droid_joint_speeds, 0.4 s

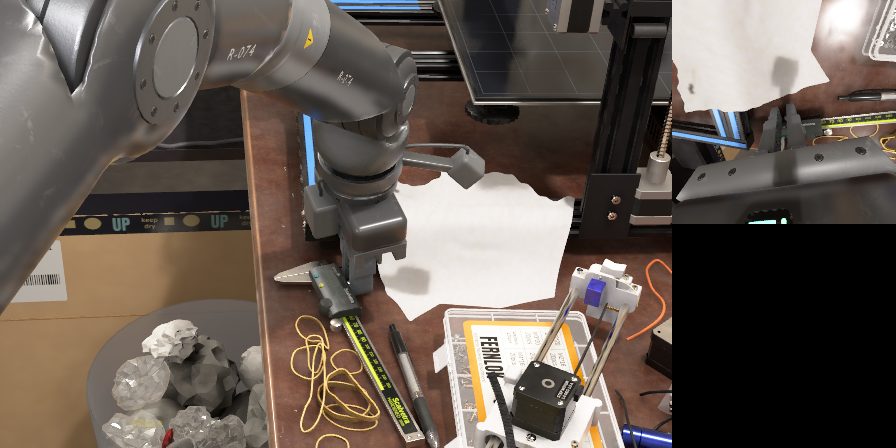R joints -56 60 4 65 0 44 46, 449 672 16, 6 21 -98, 22 -96 -19, 10. Camera 318 -138 636, 11 82 -57, 99 -11 4

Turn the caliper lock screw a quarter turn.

[0.00, 0.00, 0.00, 0.00, 0.00, 0.00, 0.00, 1.00]
